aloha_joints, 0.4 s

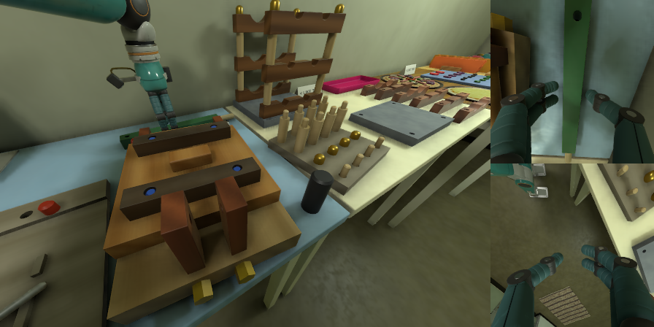R joints 91 106 -90 129 96 -71 40, 329 -379 160, 4 0 -100, 100 3 4, 27, tips 0 -22 146, 12 22 147, -12 22 146. L joints 80 36 -69 49 -98 81 59, 607 214 38, -1 0 -100, 86 52 0, 41, tips 0 29 145, 12 -28 146, -12 -29 147. Torso joints 479. Base. Head 0 40. Camera 193 0 242, 77 0 -64, 0 -100 0
[1.404, 0.635, -1.203, 0.857, -1.704, 1.422, 1.036, 0.32, 0.000, 0.029, 0.145, 0.012, -0.028, 0.146, -0.012, -0.029, 0.147, 1.596, 1.846, -1.577, 2.255, 1.676, -1.238, 0.695, 0.21, 0.000, -0.022, 0.146, 0.012, 0.022, 0.147, -0.012, 0.022, 0.146, 0.479, 0.000, 0.000, 0.000, -0.001, 0.697]

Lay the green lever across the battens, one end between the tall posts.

[1.384, 0.607, -1.211, 0.815, -1.712, 1.389, 1.020, 0.34, 0.000, 0.030, 0.145, 0.012, -0.029, 0.147, -0.012, -0.029, 0.147, 1.596, 1.846, -1.577, 2.255, 1.676, -1.238, 0.695, 0.22, 0.000, -0.023, 0.146, 0.012, 0.021, 0.147, -0.012, 0.022, 0.147, 0.479, 0.000, 0.000, 0.000, 0.001, 0.697]
